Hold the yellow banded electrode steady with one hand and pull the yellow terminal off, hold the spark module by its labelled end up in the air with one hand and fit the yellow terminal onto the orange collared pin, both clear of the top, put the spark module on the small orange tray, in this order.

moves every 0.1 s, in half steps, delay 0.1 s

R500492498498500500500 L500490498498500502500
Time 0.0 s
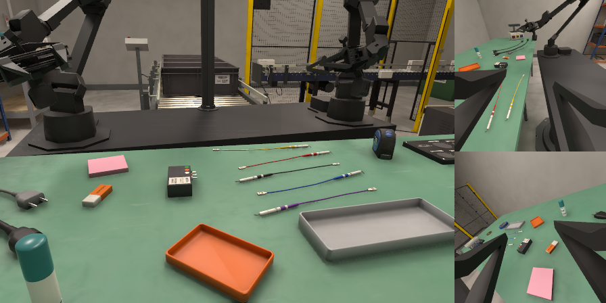C523 R421522386575515435434526430066 L562517451408512462466527590066

R508498495500500500500
R523508491502502500500
R551520479506502502500
R584534465513504509500
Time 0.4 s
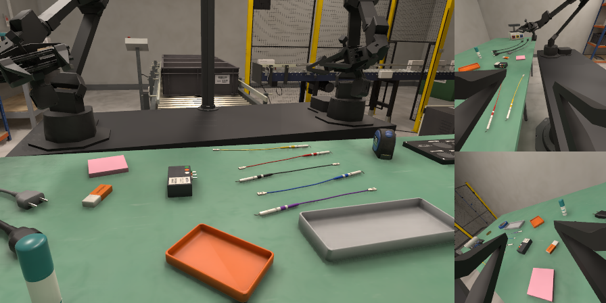C523 R424523385574516435433526430066 L562517451408512462466526590066

R609550459523504516500
R623556456530508526500
R617554458532512530500
R606550467532514532500
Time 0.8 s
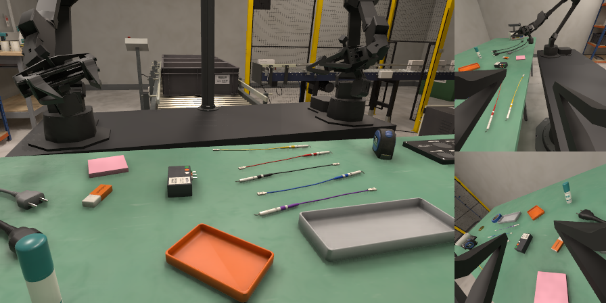C523 R440532380571532437429528435066 L562517451408512462466526590066

R590542472530514528500
R576532473524514526500
R568526474518516525500
R564522474514516527500
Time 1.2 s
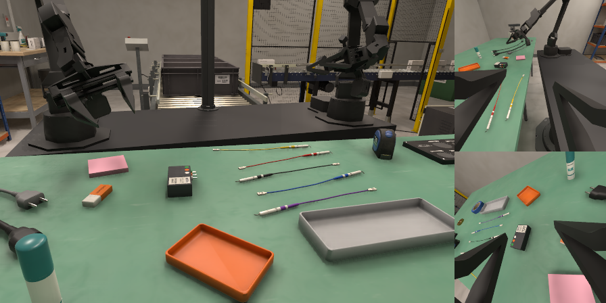C523 R453541376559554440420526446066 L562517451408512462466526590066

R570524474514520527500
R576526471516526529500
R586532470520532531500
R594536468524538536500
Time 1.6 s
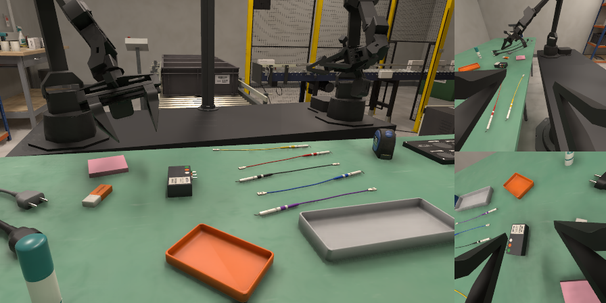C523 R465548372538571440410514459066 L562517451408512462466526590066

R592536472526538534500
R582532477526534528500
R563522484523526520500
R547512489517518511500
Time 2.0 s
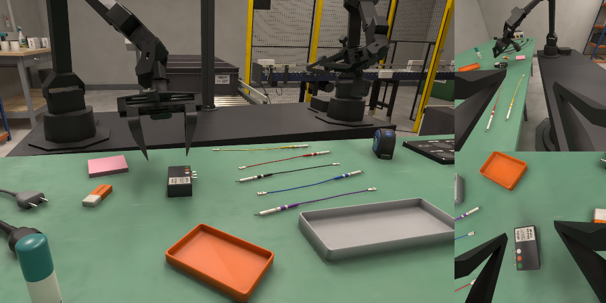C523 R478556368512584447402501479066 L562517451408512462466526590066

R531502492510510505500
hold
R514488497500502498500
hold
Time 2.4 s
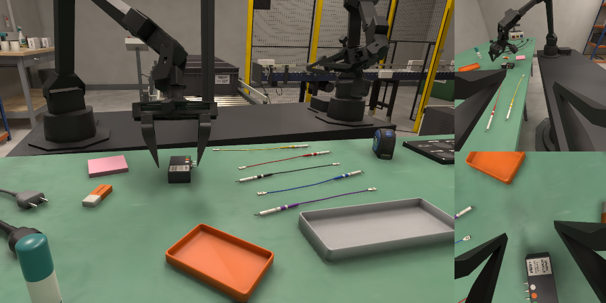C523 R480558368507587451401498483066 L562517451408512462466526590066

hold
R503478512496502496500
R498472528496504496500
R494470554496506494500
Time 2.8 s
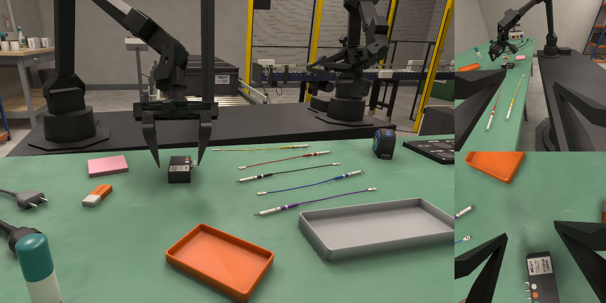C523 R480559369506587451401498485066 L562517451408512462466526590066

R494464568
R496466564495504492500
R497470548
hold
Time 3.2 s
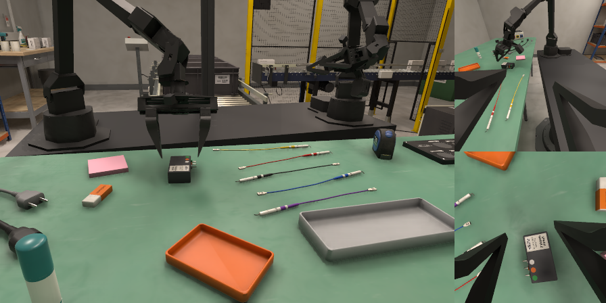C523 R479557379506587450401500488066 L562517451408512462466526590066

R497474510
hold
hold
hold
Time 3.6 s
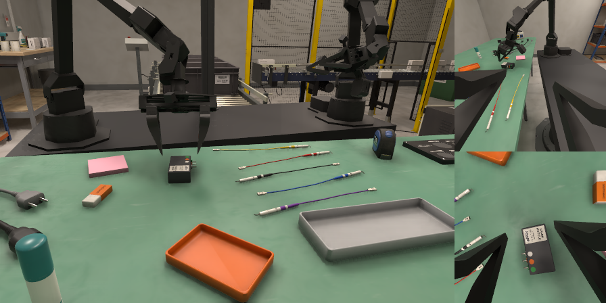C523 R479557381506587450401499488066 L562517451408512462466526590066

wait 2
R500502502498500498500
R496530504498502498497
R496552506
R496564506500502500496
R498552504
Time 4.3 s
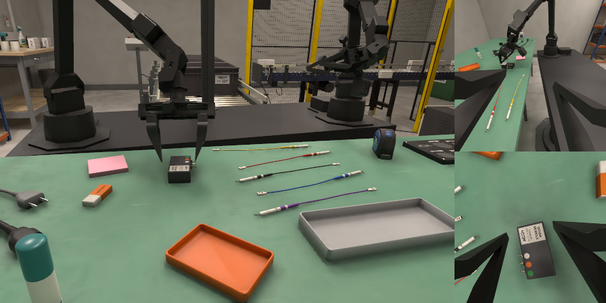C523 R478563381505586450401500490060 L562517451408512462466526590066

R500536500
R500518500
hold
hold
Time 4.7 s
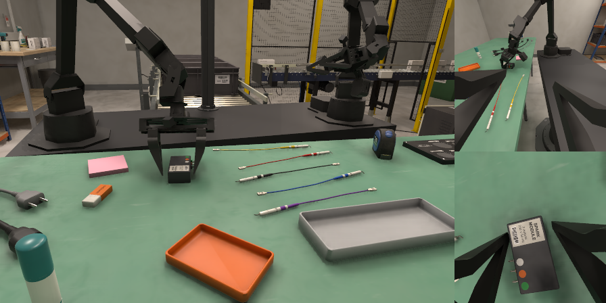C523 R477569382505587450401499490060 L562517451408512462466526590066

R502498498
R502498498498500498470
hold
hold
R502496500
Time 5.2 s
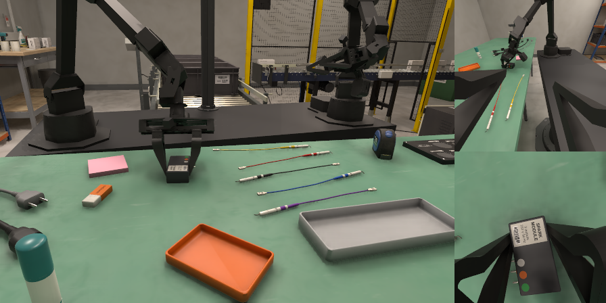C523 R477569381505586450400500490043 L562517451408512462466526590066

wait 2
R504470498496500494500 L498494494500500498500
R508448499493496488500 L497500490504502496495
R510430499479482483500 L495510484511504491500
R518416501463464478500 L491520479515504487496
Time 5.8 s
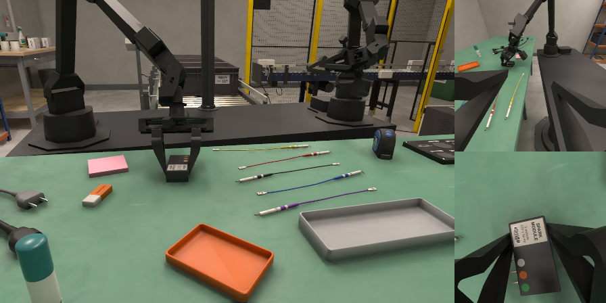C523 R477567381507585448401501488044 L562519451408515463467524591061

R525422510458450475500 L489526477519506483500
R533430518457438477500 L487530477519506479496
R538440527465432480500 L488532475519506479500
R540448533473428484500 L488532475520506477496
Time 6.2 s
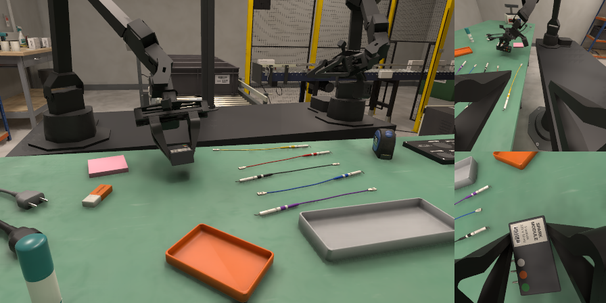C523 R480559383529573438407507464044 L560524448409526468471516594053

R541456541481426489500 L488534475520506477500
R543462543486424495500 L486534475518506477496
R545472545490424499500 L486534475516504477500
R549478545492426501500 L486534473516504475495
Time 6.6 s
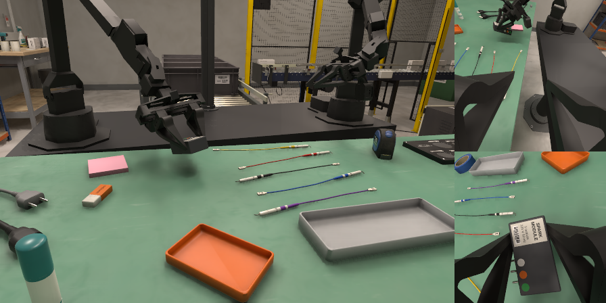C523 R487556389555566449429505430044 L559531445412541475475506597045

R547482545492428501500 L486536473516504475500
R547482545492430499500 L486536471514504473496
R549486543494430502500 L488538473512504473500
R547494541496432504500 L488540471510502471495
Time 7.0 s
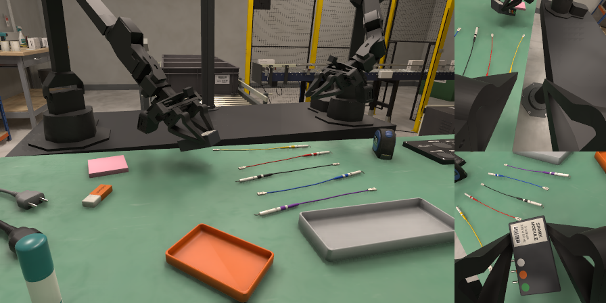C523 R493556397569567472463500407044 L557538442419556482477499597036

R544502539495432508500 L488540471510502471500
R538508535495434514500 L486542467508500470494
R530514530495438520500 L486542467504500470500
R524518526494442526500 L484546465502500468495
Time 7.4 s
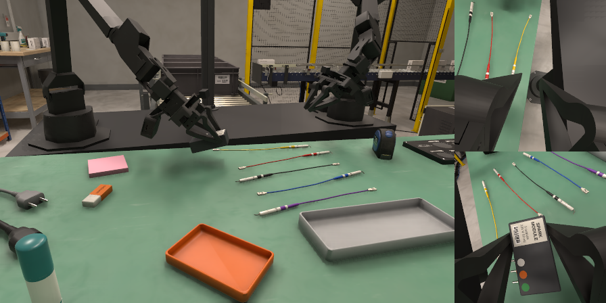C523 R499559405569572501503499400044 L555547438431571487477494597025

R517520515490450529500 L484548467500500468500
R512522507488458529500 L484550467498500468500
R508522503490470523500 L486544469494500472500
R508524499493480518500 L486536471493500478500
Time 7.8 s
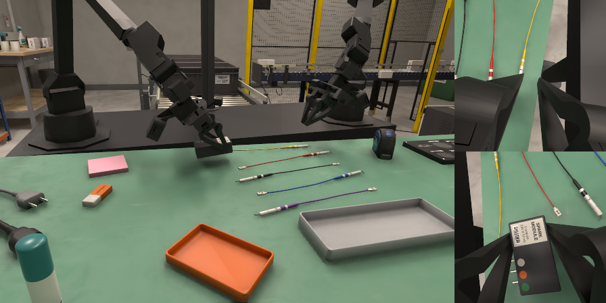C523 R500564408555582513525499403044 L553556434443581489475496597020

R508518497497490510500 L490524475493500484500
R510512497498494506500 L491514479493500490500
R510500497
R512492497498498498519
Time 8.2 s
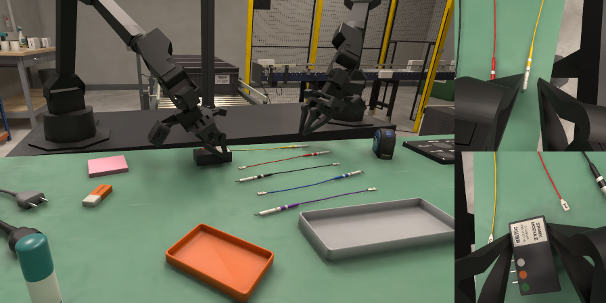C523 R500570408547587515531500405044 L552561432451586488475499597020

hold
hold
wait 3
R510454497 L495504492498496502500
R512418499496500494489 L494520494498494500497
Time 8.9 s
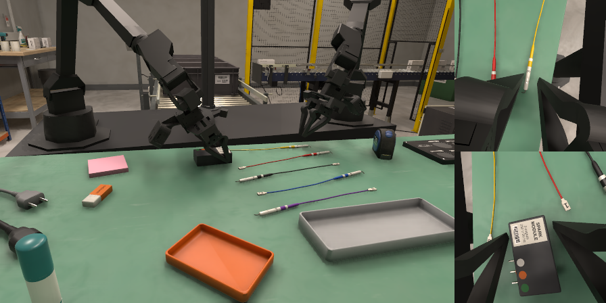C523 R500570408547587516532500405063 L552562432452587487475500597020

R524380506495504490500 L494534496500492500500
R541352517493506486476 L494540498500492500500
R574374539495506486500 L494532498500492502500
R600410561499502486487 L496522498
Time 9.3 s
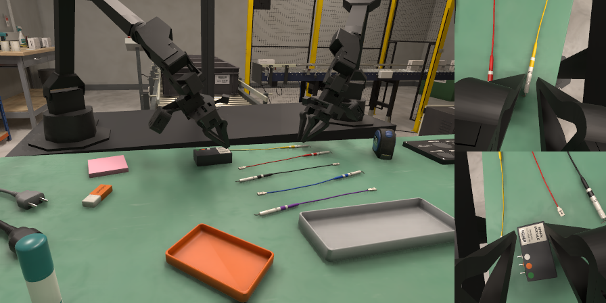C523 R501560408547587515529500404039 L552567431453587486471500596017

R619438576499500486500 L496510498498496502500
R625460582501500486495 L498502498498498502483
R613470574501502486500 L498502500
R495482490498500496500 L498486494496500502505
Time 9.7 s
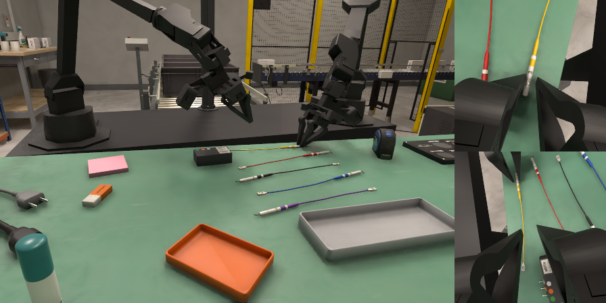C523 R517551419552584514526500404021 L552569431452587485469500595006

L498486494
R447484444
hold
R498466502
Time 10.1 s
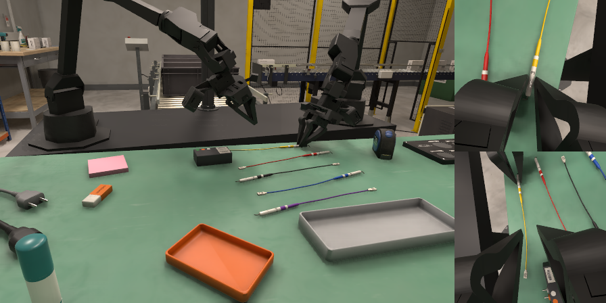C523 R516552418551585514526500404021 L552569431452587484469500595011

L498486494498500502489
R515462515499498492500
R529458520499500490500 L498486494
R552450537499500486500
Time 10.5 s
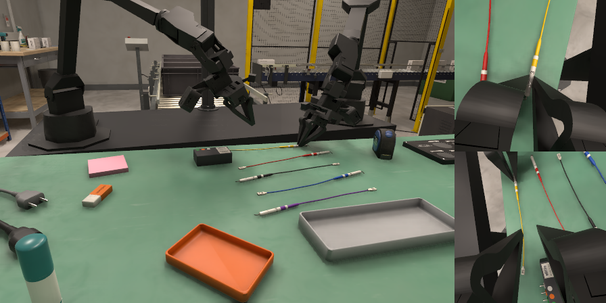C523 R516552418551585514526501404021 L552569431452587485470500595006

R575444553499500482500
R580450559499498484500
R573460555501498486500
R556464538501500488500
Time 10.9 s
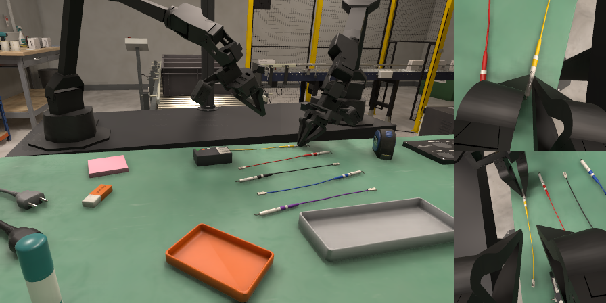C523 R524547425555582515526500403021 L552569431452587485470500595006

R541468521
R527472510
hold
R514480501498500494500
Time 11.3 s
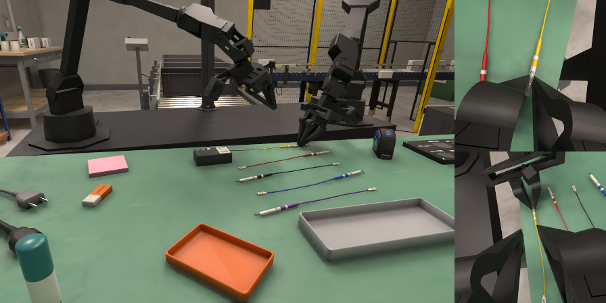C523 R530545430557580516526500403021 L552569431452587485470500595006

hold
L499484492
R514482501 L497470492496500504500
R520484503 L497452490494500506500
R532496506 L497428492492504505500
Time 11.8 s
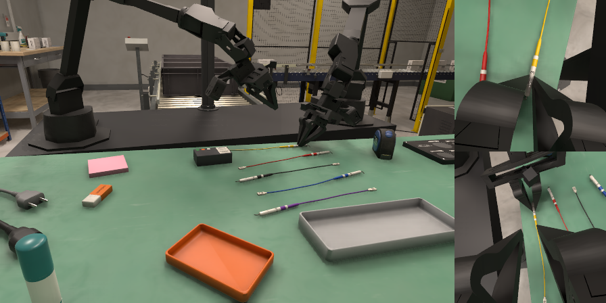C523 R531545430558580515526500403021 L552569432452587485470499595006

R542506509498498494500 L497406492492506505500
R546512507 L494402494492506503500
R544510505498498496500 L494410498492506501500
R536502502 L492426499492506501500
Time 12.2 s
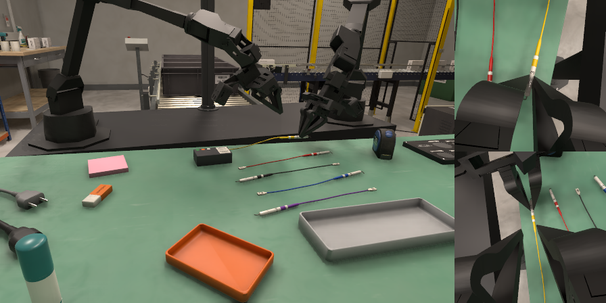C523 R535549431557580516526500404021 L551562432451586487472499596006

R528494502 L492438499
hold
R514482503 L492460493492502503500
hold
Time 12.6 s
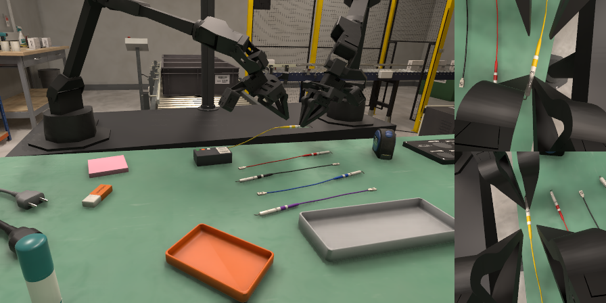C523 R538552431557581516527500404021 L551556433451587488474499597006

hold
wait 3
R506494504498504496500
R504510506498508498497
R503524508498512500500
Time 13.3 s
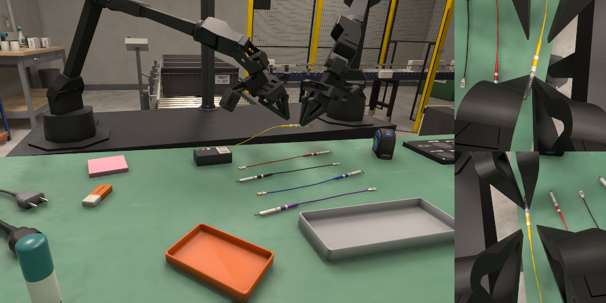C523 R539552431558580515526499403021 L551555433451587488475499597006

R501532510500514502500
R502526506
R504516502500508500500
hold
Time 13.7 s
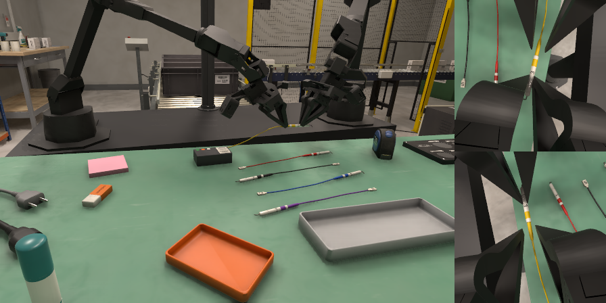C523 R539558433557581511519500402018 L551555433451587488475499597006

hold
hold
hold
R502492502498500496483
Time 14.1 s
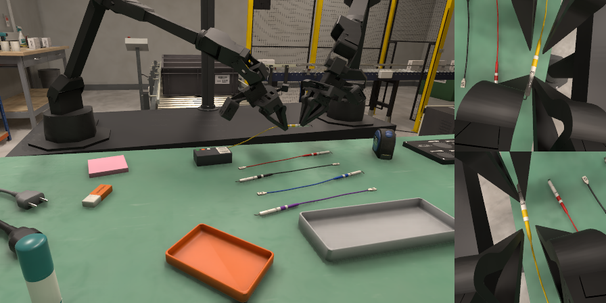C523 R539559432557582510518500402018 L551555433451587488475499597006

hold
hold
R502488502500500498500
hold
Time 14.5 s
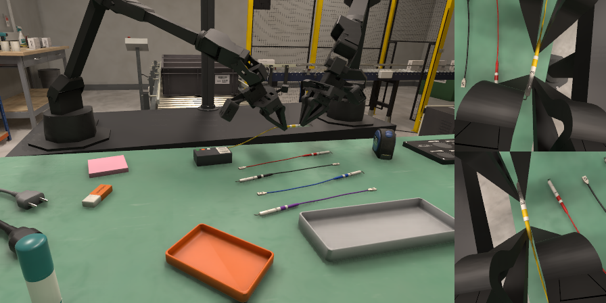C523 R539560432557581510517500402004 L551555433452587488475499597006

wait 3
R500476496498500496500 L505472486492498503500
R497466492 L515474481492496501500
R493466486 L528476476492494499500
R487470481498502498500 L540478473492492499500
R483472477 L550480467492490497500
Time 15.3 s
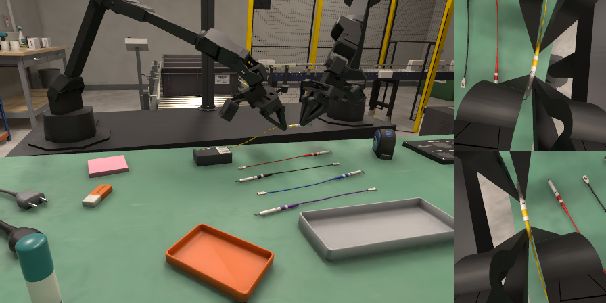C523 R539560432557582510518500402004 L551555433452587488475499597006

R482476473498504500500 L560482464494486498500
R480480469 L569484460494484496500
R482480467498504502500 L573486459494482496500
R491474481 L546484473
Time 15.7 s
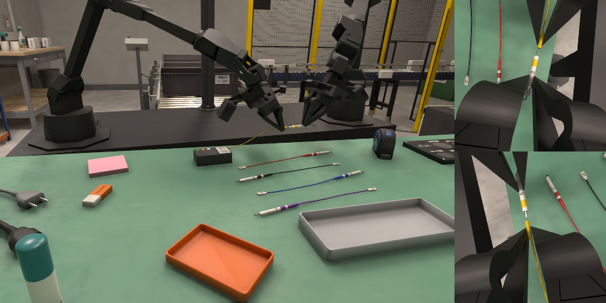C523 R536561430555583509517500401004 L555556431453587486472500596006

R496468494 L515482491
L506482494
hold
L504482496496498502500
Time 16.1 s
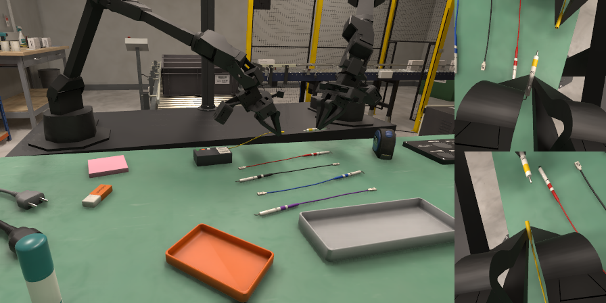C523 R535562428553584509516500401004 L561556428455588484468501595006

hold
hold
R489446491500498496500 L490492501498500502500
R471428486504494500500 L476504504498504504500
R438402470510492507500 L457520511498506504500
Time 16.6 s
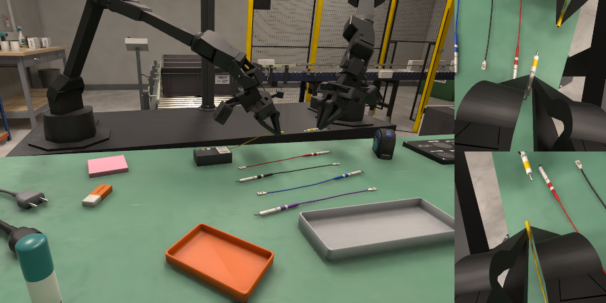C523 R534562428553584509516500401004 L561556428455588484468501595006

R407384456515490511500 L443534518500508504500
R381382446521488513500 L447542519500506504500
R367388443525488514500 L459544513
R361402445527488510500 L476542504500500504500
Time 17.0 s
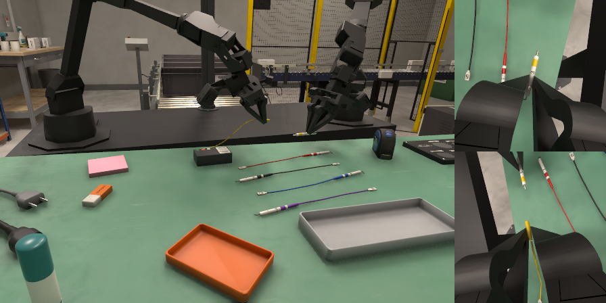C523 R522552423544588519522509403004 L554561430453587486471500596006

R357416447530490504500 L488538499500496502500
R355426446532492498500 L494528498
R355434446532496494500 L496518498498496502500
R365440449531498490500
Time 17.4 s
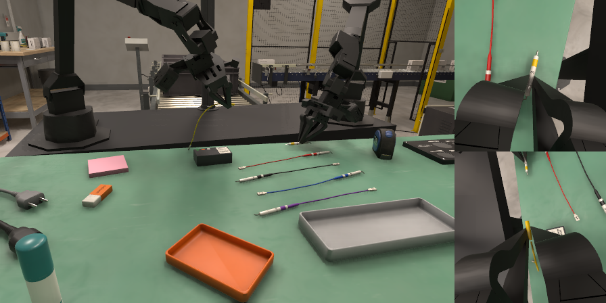C523 R496541413537585538528529408004 L552568431453587486470500595006

R381446456527500486500 L496500500498500502512
R410454470521500485500
R437462480515502487500
R466470492
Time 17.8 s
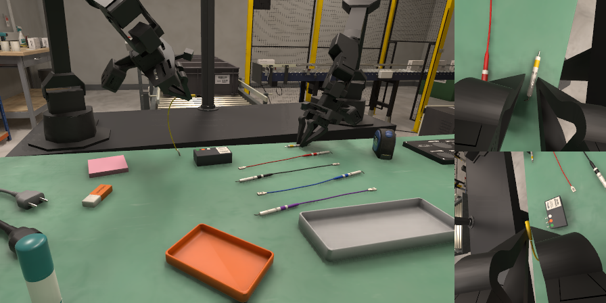C523 R479536405540577549530540413004 L552569431452587485470500595018

hold
hold
hold
hold
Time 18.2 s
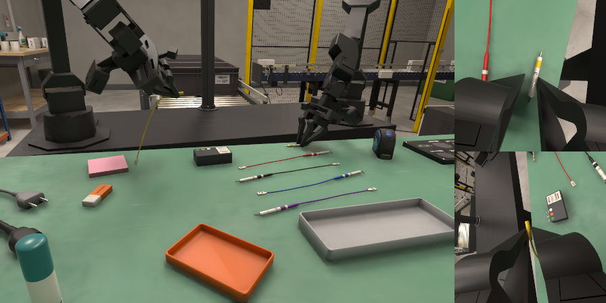C523 R475535404541574553530543415004 L552569431452587485470500595018

hold
hold
hold
hold
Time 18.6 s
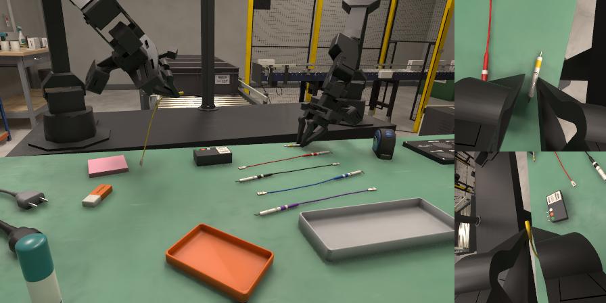C523 R475535404541574553530544415004 L552569431452587485470500595018

hold
hold
hold
hold
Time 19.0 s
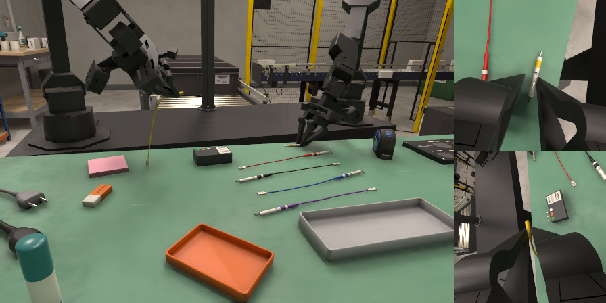C523 R475535404541574553530544415004 L552569431452587485470500595018

hold
hold
hold
hold
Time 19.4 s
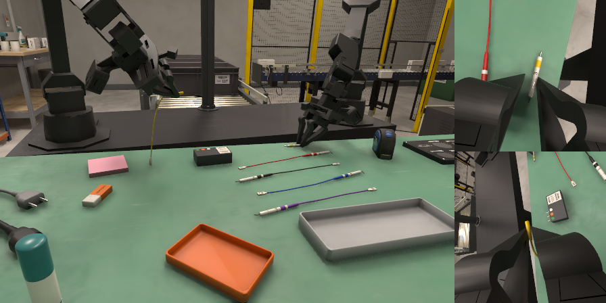C523 R475535404541574553530544415004 L552569431452587485470500595018

hold
hold
L494464494496500502500
L487432487494500504510
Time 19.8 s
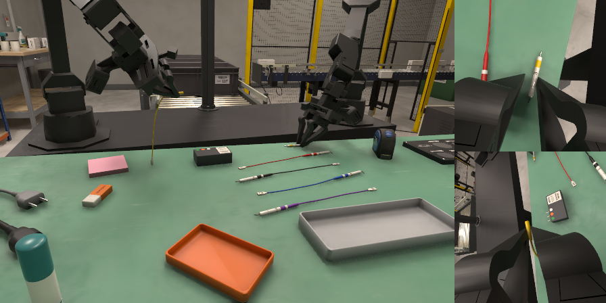C523 R475535404541574553530544415004 L552569431452587485470500595018

L464402476494502506500
L432384462491504507517
L393402449493506508500
L364428439493508508511
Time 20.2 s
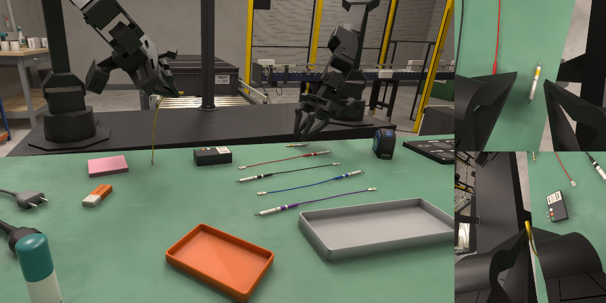C523 R475535404541574553530544415004 L548561429452586486469498595040

L344464432
L338480429494506506512
L338490427494502506500
L342496430494500506503
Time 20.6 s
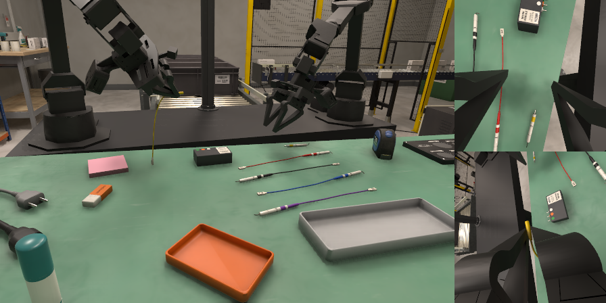C523 R475535404541574553530544415004 L526554419449585486471498596063

L360502437494498504500
L381504446494498504500
L412500460494498504500
L442494470
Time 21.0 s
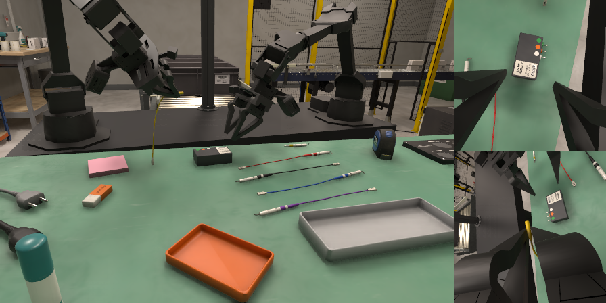C523 R475535404541574553530544415004 L504557410448584484470499595066

L467486480496498504500
hold
hold
hold
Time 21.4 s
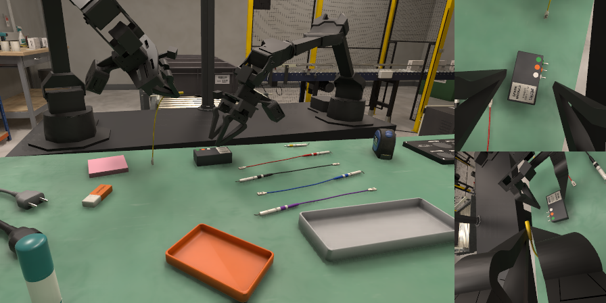C523 R475535404541574553530544415004 L497559407448584484469499595066

hold
L501498488496498504500
L509516483498494504500
L511534481
L513542483498492502494
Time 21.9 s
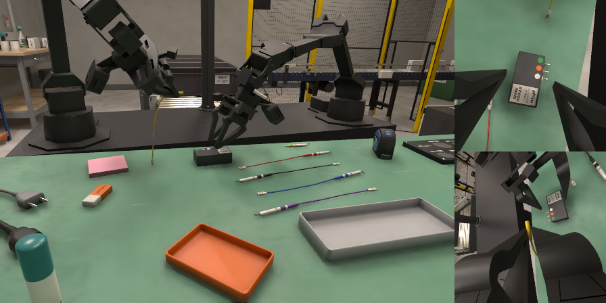C523 R475535404541574553530544415004 L497563405447583483468499595066

L509534487
L500520494
L496506498
L496496498496500504500
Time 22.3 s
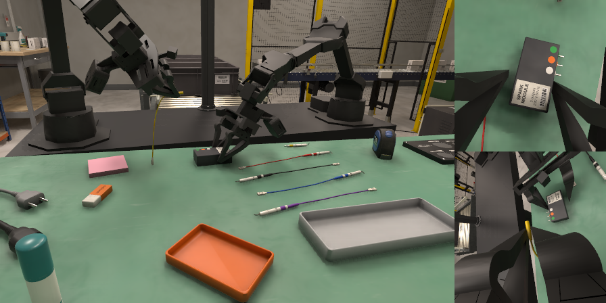C523 R475535404541574553530544415004 L499568404448583481465500594060

hold
L496490500498500502470
L496490500498500502500
hold
